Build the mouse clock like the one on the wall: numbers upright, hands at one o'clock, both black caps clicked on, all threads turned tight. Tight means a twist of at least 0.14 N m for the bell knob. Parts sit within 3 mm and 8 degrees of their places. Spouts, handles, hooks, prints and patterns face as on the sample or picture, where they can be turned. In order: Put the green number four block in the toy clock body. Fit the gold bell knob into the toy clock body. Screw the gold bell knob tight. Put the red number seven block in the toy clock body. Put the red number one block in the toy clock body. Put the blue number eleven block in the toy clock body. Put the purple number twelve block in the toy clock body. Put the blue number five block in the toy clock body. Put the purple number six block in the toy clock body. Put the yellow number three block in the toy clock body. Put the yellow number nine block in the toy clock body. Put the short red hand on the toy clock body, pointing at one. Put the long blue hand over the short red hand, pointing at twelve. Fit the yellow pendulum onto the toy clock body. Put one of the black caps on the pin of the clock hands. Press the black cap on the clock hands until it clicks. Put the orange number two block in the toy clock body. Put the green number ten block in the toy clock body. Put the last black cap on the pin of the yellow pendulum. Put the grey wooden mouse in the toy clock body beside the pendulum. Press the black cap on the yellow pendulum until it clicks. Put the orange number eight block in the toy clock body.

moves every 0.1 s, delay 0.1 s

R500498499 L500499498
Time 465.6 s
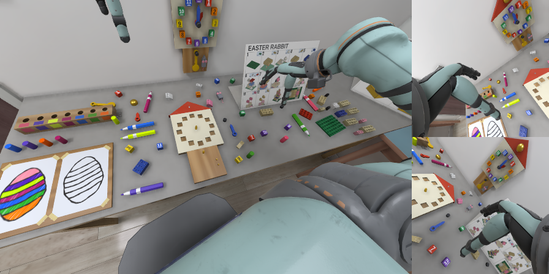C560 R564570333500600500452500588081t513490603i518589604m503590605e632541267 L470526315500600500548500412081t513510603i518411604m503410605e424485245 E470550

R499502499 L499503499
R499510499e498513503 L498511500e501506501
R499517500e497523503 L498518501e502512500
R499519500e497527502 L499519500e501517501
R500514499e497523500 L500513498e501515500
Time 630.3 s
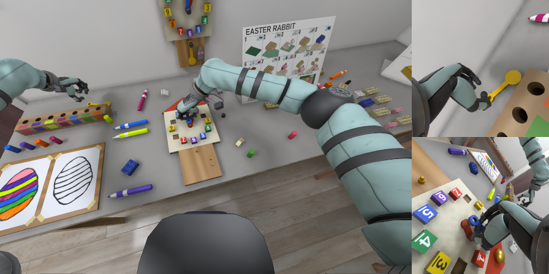C560 R485607331499600505403500476003t515528590i515548591m506538554e569557298 L376605359500600499496499400011t514477591i514445592m506464562e379553263 E500545

hold
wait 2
L503497499
R502499498
hold
hold
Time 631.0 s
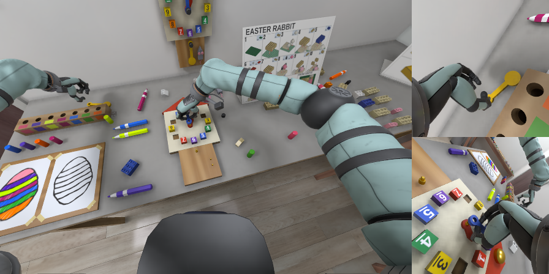C560 R486608330499600505403500476003t515528590i515548591m506538554e570557298 L376605359500600500495500400011t514477591i514445592m506464562e379553263 E500545

R501498499
hold
R501498499500498501500
R502498500499497503500
R502501499
R501503499
R500503499
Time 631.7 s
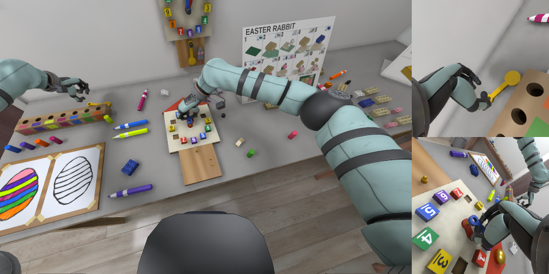C560 R486608331496600504404497473003t515528590i515548591m506538554e570559297 L376605359500600499495499400011t514477591i514445592m506464562e379553263 E500545

R501502499
R501502498
R501502499
R501502499497500499500
R501501499495500498500
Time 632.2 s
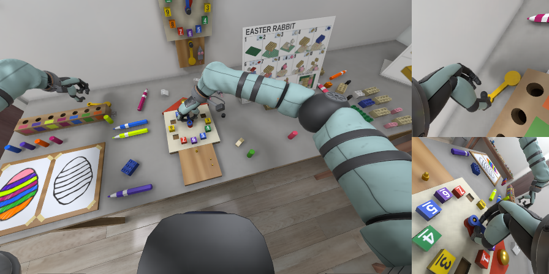C560 R486610331496600503404497473003t515528590i515548591m506538554e569560297 L376605359500600500495500400011t514477591i514445592m506464562e379553263 E500545

R501501499496500499500
R501502498
R501501498
hold
hold
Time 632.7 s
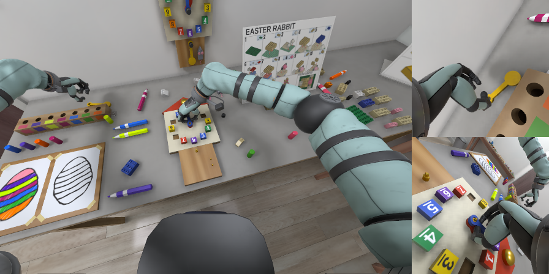C560 R486612330498600498404497474003t515528590i515548591m506538554e567561297 L376605359500600500495500400011t514477591i514445592m506464562e379553263 E500545

R501498499t500502500i501498499
R501497499t501500500i500499500
Rt500499500i500501500
Rt500498500i500502500
Rt500498500i500503500
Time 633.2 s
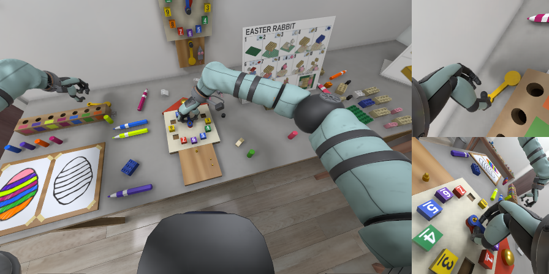C560 R486612330498600498404497474005t515526591i515549591m506538554e567561297 L376605359500600500495500400011t514477591i514445592m506464562e379553263 E500545

Rt500497500i500503500
Rt499497500i499505500m500499502
Rm500499504
R501493499i499503500m500499506
R501483499m500500505 L501498498501499500500
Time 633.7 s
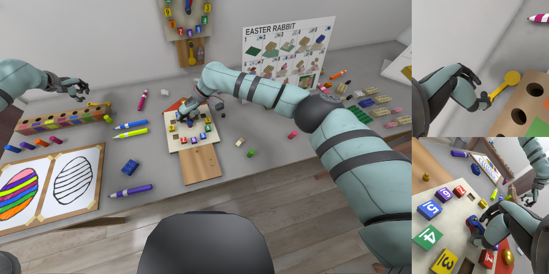C560 R486611331498600498404497474010t514523591i515555591m506536558e567560297 L376605359500600499495499400011t514477591i514445592m506464562e379553263 E500545

R504472499m500500504e503483503
R510462499501500500500
R522462498501500499500
R538474499
R546487499500500499500
